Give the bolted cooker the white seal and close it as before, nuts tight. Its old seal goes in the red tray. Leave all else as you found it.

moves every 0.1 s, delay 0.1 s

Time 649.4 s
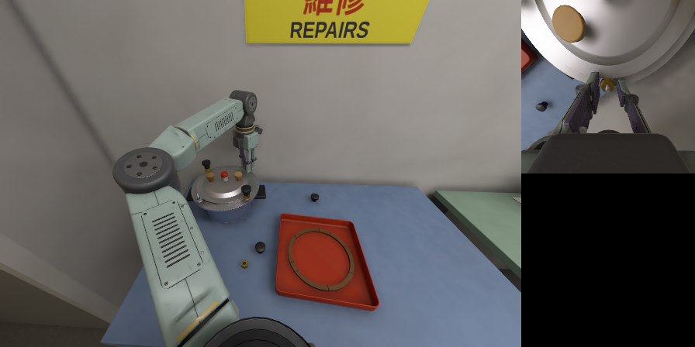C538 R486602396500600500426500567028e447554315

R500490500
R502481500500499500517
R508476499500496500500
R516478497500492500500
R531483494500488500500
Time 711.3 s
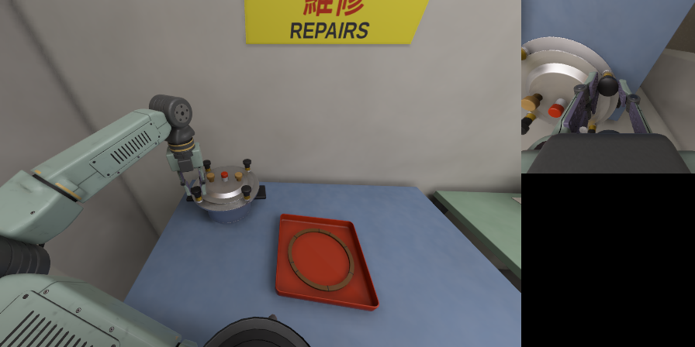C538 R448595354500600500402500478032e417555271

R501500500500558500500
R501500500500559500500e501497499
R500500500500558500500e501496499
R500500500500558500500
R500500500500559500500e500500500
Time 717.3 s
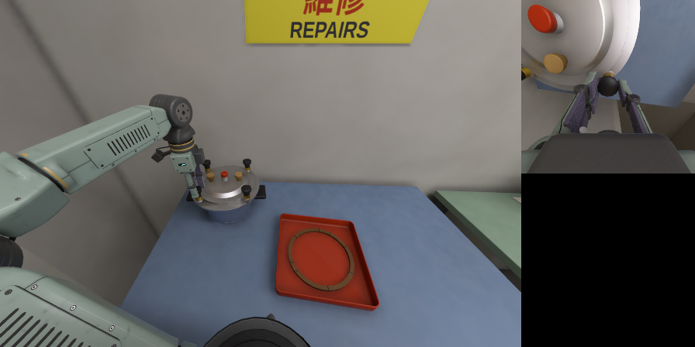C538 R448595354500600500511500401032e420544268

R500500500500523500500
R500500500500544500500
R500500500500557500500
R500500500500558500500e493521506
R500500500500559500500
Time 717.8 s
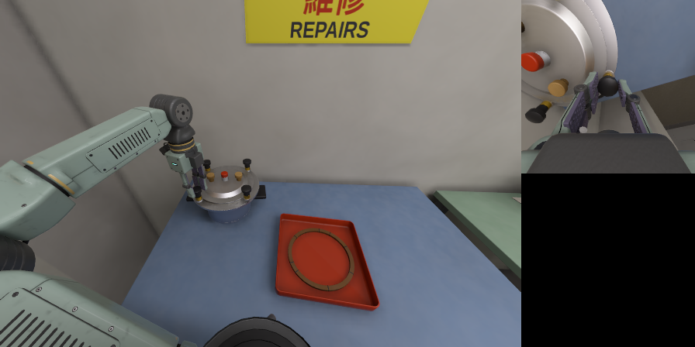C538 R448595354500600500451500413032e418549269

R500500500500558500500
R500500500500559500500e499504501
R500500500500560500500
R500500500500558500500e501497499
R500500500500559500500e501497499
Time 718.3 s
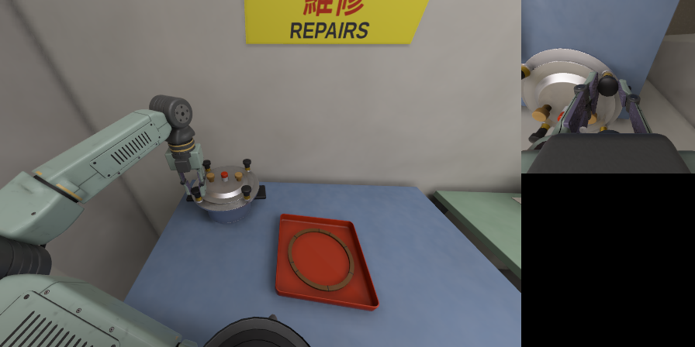C538 R448595354500600500400500498032e416555271

R500500500500559500500
R500500500500559500500e500499500
R501500500500558500500
R501500500500559500500e500500500
R501500500500560500500e501497499
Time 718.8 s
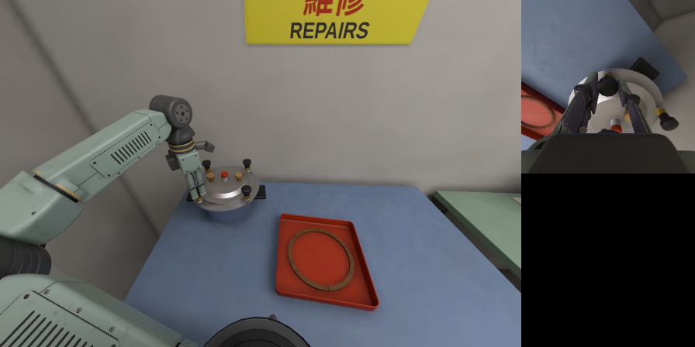C538 R448596354500600500448500585032e416555271

R500500500500559500500
R500500500500559500500e500500500
R500500500500558500500e500499499
R500500500500558500500e500500500
R500500500500558500500e500498499
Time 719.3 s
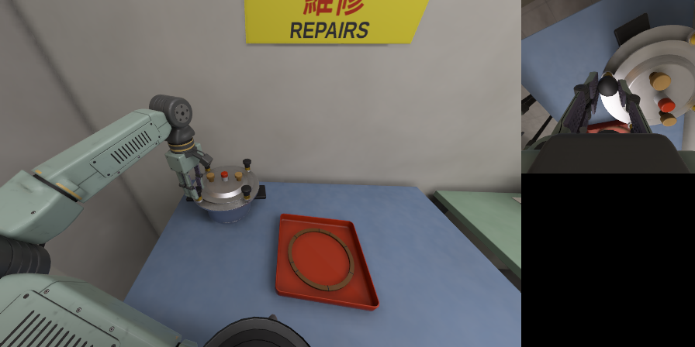C538 R448595354500600500548500588032e417555271

R500501500500558500500
R500501500500558500500
R500501500500559500500e500501500
R500501500500555500500
R500501500500536500500e500498498
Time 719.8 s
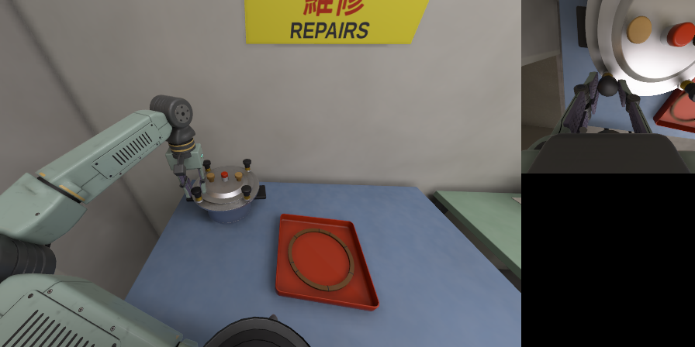C538 R448596354500600500600500504032e416557272

R500501500500515500500
hold
hold
R500501500500499500510
R500501500500499500508
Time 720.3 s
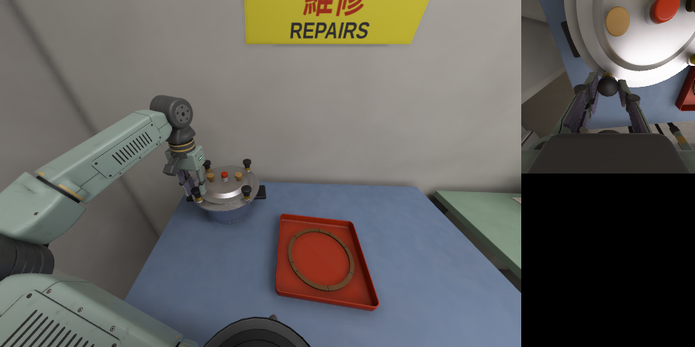C538 R448596354500600500598500481032e416556272

hold
hold
R500499500500496500500
R500499500500478500500
R500500500500459500500
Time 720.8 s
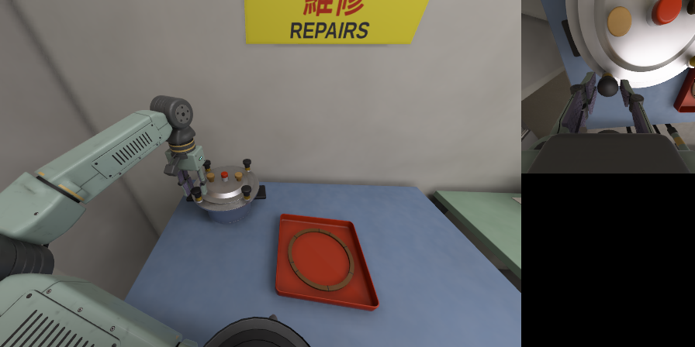C538 R448596354500600500599500487040e416556272

R500500500500448500500
R500500500500445500500
R500499500500444500500
R500500499500444500500e506481493
R500500500501445500500e503489495
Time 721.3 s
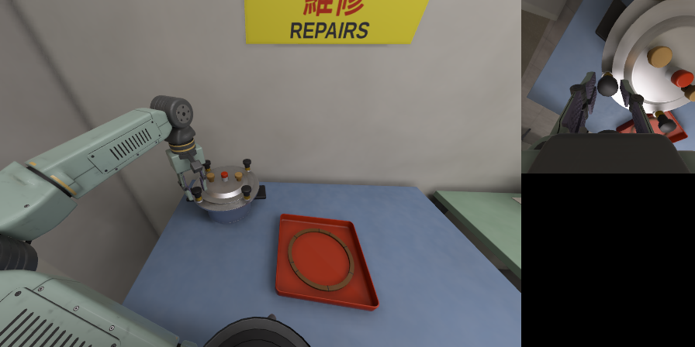C538 R448596354500600500570500572040e418550270

R500500500501446500500e501497498
R500500500500445500500e499504501
R499500500500444500500e500501501
R500499500500445500500e500499499
R500500500500446500500e499501500
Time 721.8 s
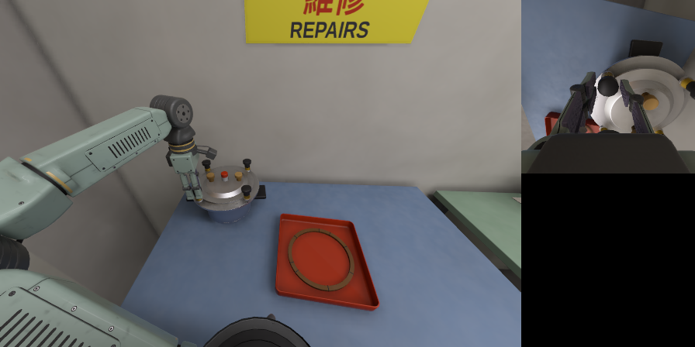C538 R448596354500600500488500599040e419547269

R500500500500445500500
R500500500500445500500e499502500
R500500500500444500500
R500500500500445500500e499503500
R500500500500445500500e499502500
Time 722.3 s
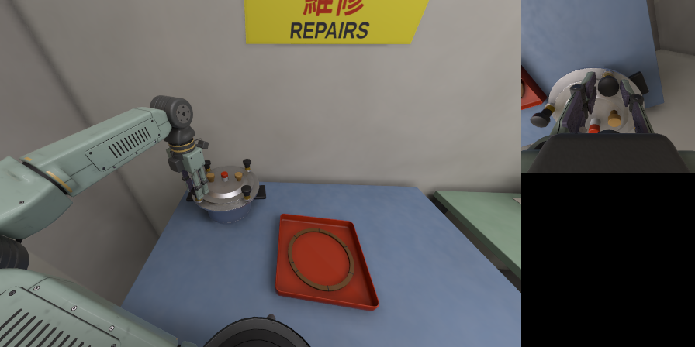C538 R448596354500600500407500537040e419546269

R500500500500445500500e500500499
R500500500501445500500e499502499
R500500500500446500500
R500500500500446500500e500500500
R500500500500444500500e501498500
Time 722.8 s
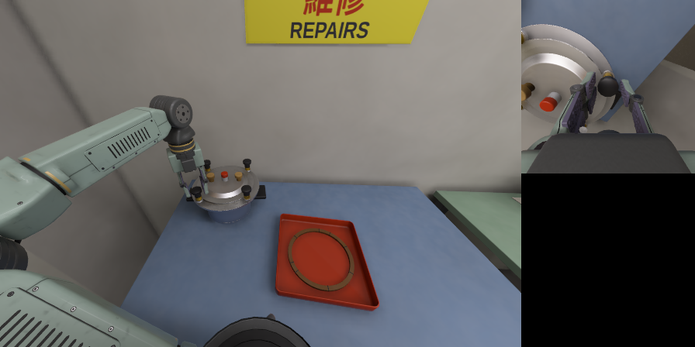C538 R448596354500600500417500444040e419546269

R500500500500445500500e499502500
R500500500500445500500e500500500
R500500500500445500500e501498500
R500500500500449500500e499502500
R500499500500467500500
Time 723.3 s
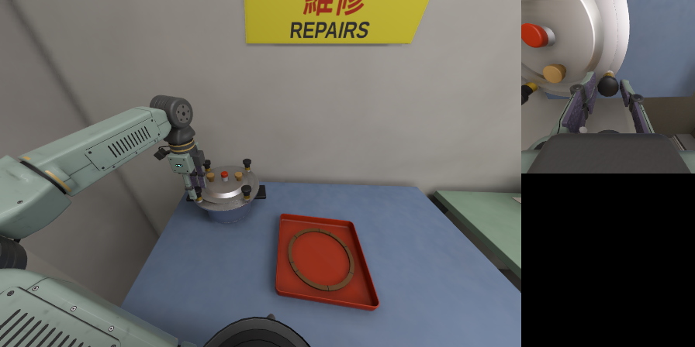C538 R448595354500600500501500400040e419546269

hold
R500500500500498500500
R500500500500500500482
hold
hold
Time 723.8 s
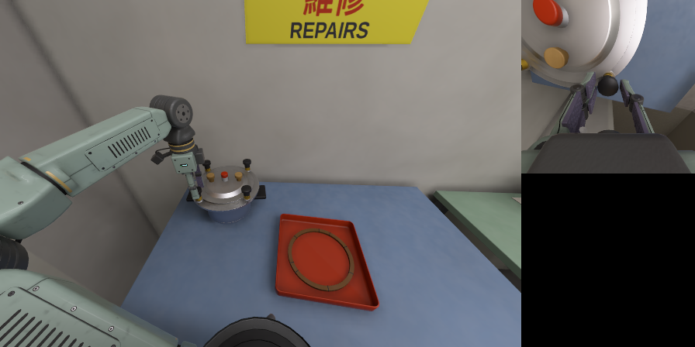C538 R448596354500600500521500402038e419546269

hold
hold
hold
hold
hold
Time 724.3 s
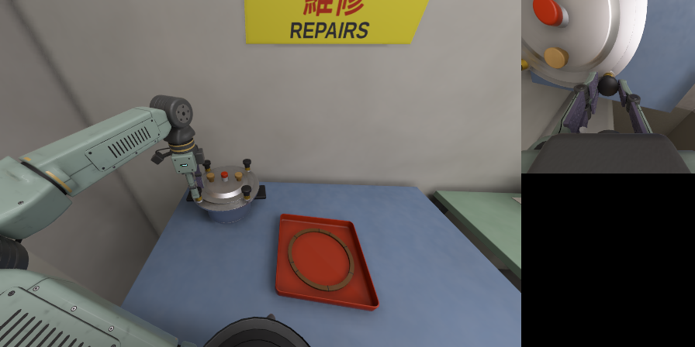C538 R448596354500600500521500402032e419546269

R500500500500504500500
R500500500500523500500
R500500500500544500500
R500500500500556500500e494521506
R500501500500558500500
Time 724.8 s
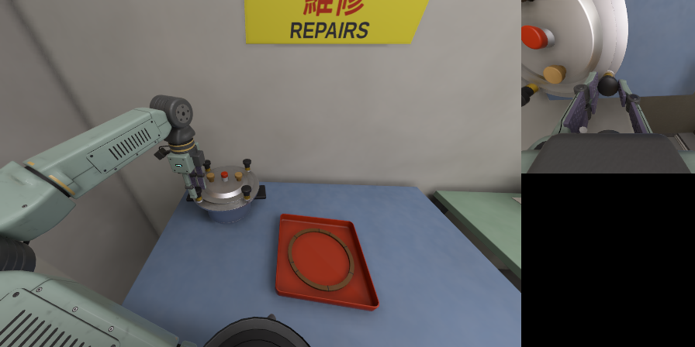C538 R448596354500600500480500402032e418549269

R500501500500558500500
R500501500500558500500e499503501
R500501500500559500500
R500501500500558500500e499503501
R500501500500558500500e501497500
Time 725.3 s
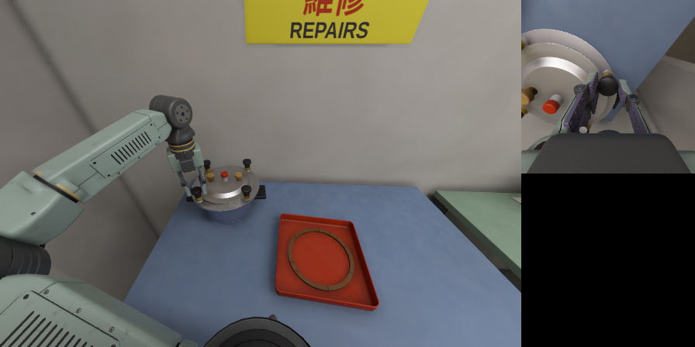C538 R448596354500600500405500467032e416555271

R500501500500558500500
R500501500500558500500e501497499
R500501500500559500500
R500501500500558500500e500501501
R500501500500557500500e501496499
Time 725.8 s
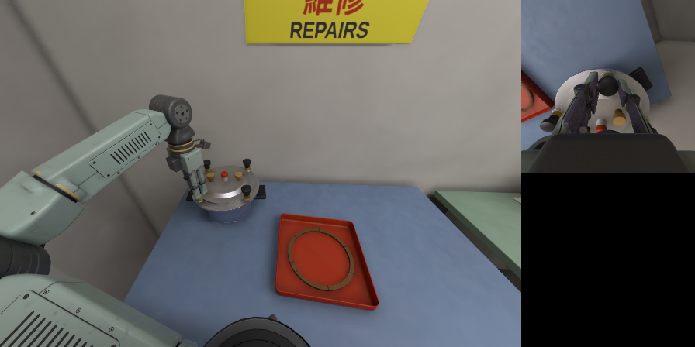C538 R448595354500600500424500565032e416555271

R500501500500558500500
R500501500500558501500e500500500
R500501500500560500500e500500500
R500501500500559500500
R500501500500558500500e500499499
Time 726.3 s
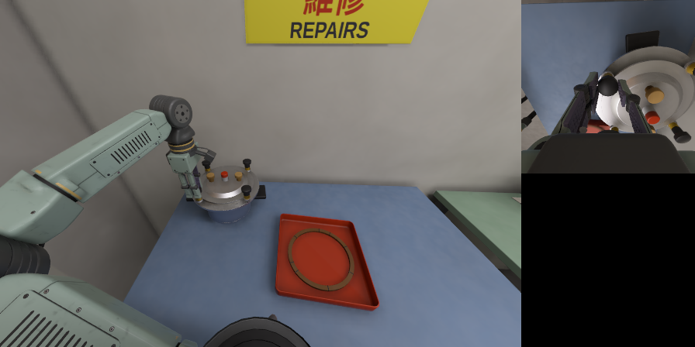C538 R448596354500600500517500598032e417555271

R500501500500558500500
R500501500500558500500e500497498
R500501500500557500500e500497498
R500501500500544500500
R500501500500529500500
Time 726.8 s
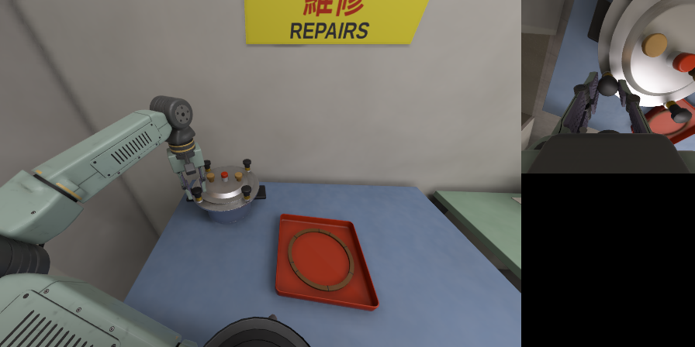C538 R448596354500600500592500538032e417555271

R500501500500515500500
hold
R500501499500503500500
hold
R500500499500503500500
R501500500500509500500
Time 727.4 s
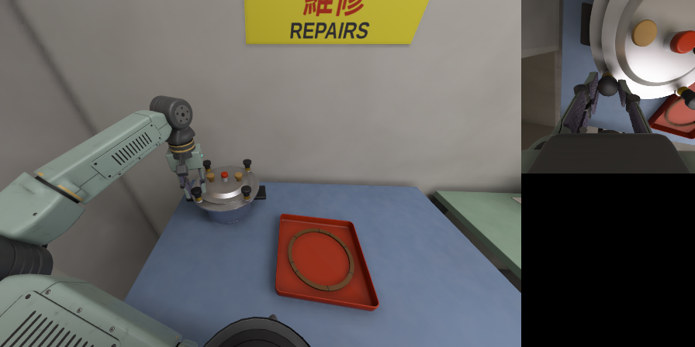C538 R448596354500600500598500522032e416556271

R501500500500514500500
R500500500500512500500
hold
hold
R500500499500502500511
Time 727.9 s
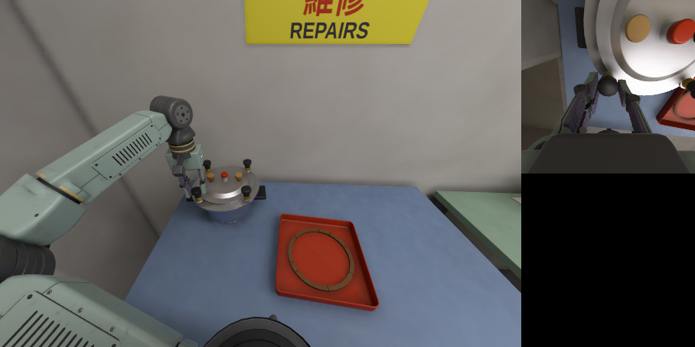C538 R448596354500600500599500510032e416557272

hold
hold
hold
R500499501
R501489501
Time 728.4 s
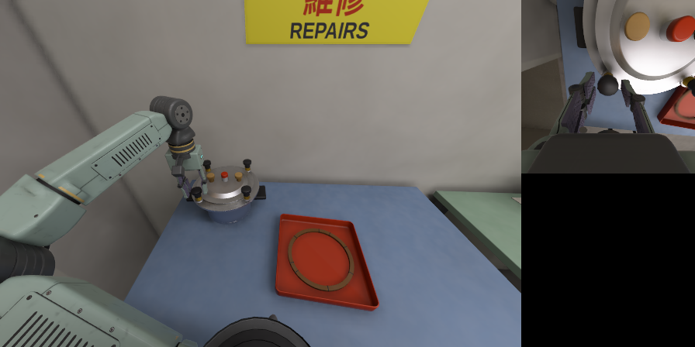C538 R448596353500600500600500509043e416557272

R501478500
R502466496
R503459491
R510458478
R517463465
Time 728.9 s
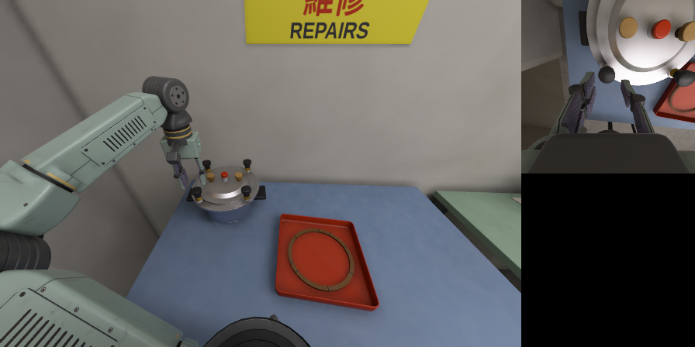C538 R449584352500600500600500508043e418551272

R519473459e500484473
R518481461e500488474
R514488470e500492480
R510493481
R505496489
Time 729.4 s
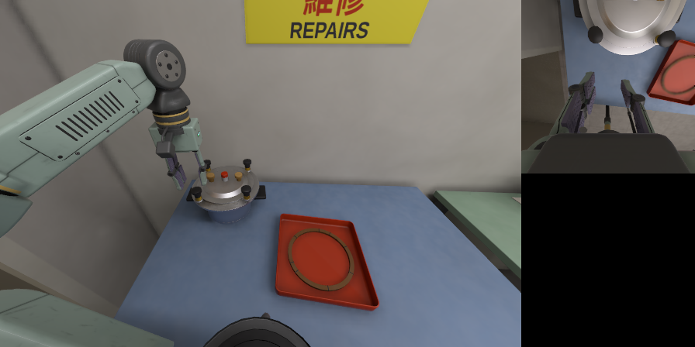C538 R457570334499600501600500508043e418544260

R503497493
hold
hold
hold
hold
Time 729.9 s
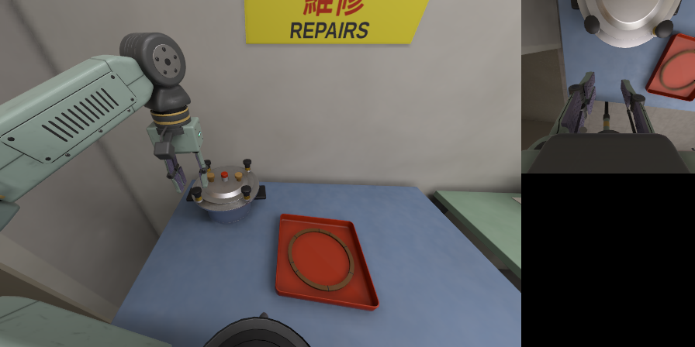C538 R459568331500600500600500509043e418543258

hold
hold
hold
hold
hold
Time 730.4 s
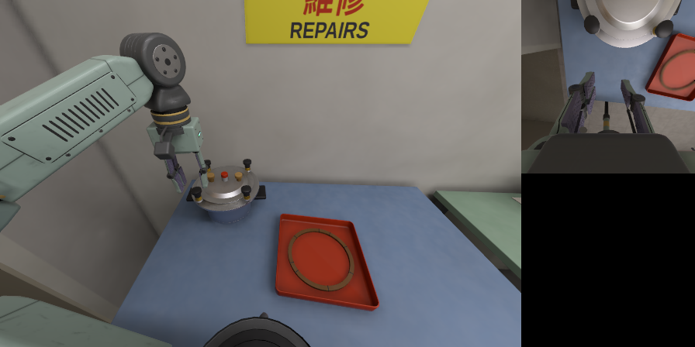C538 R459568331500600500600500509043e418543258

hold
hold
hold
hold
hold
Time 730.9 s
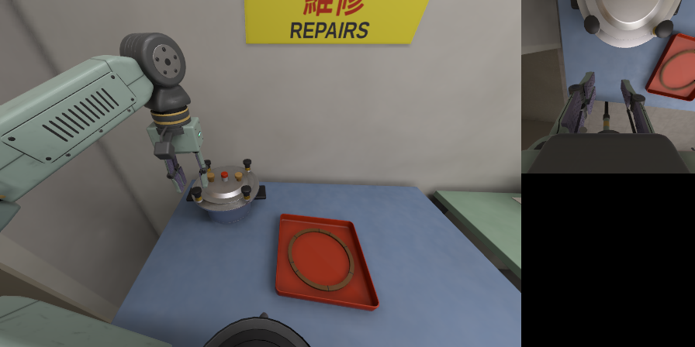C538 R459568331500600500600500509043e418543258

done
